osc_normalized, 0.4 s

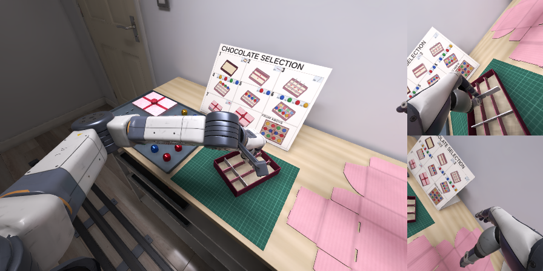R 476 -319 272, 0 0 -100, 100 0 0, 96, tips 15 -12 123, 21 106 124, 4 106 125, -13 107 122, -28 104 102. L 483 -27 64, 15 -1 -99, -76 64 -12, 0, tips 15 -40 124, 16 -53 126, 7 -44 69, -10 -41 61, -22 -39 56. Base. Head 15 44. Camera 129 22 483, 69 19 -70, 26 -96 0

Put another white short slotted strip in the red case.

[0.000, 0.000, 0.000, 0.000, 0.000, 0.000, -1.00, 0.000, 0.000, 0.000, 0.000, 0.000, 0.000, 0.000, 0.000, 0.000, 0.000, 0.000, 0.000, 0.000, 0.000, 0.000, -0.009, -0.002, -0.068, -0.020, 0.024, 0.000, 1.00, 0.000, 0.000, 0.000, 0.000, 0.000, 0.000, 0.000, 0.000, 0.000, 0.000, 0.000, 0.000, 0.000, 0.000, 0.000, 0.000, 0.000, 0.000, 0.000, 0.000]
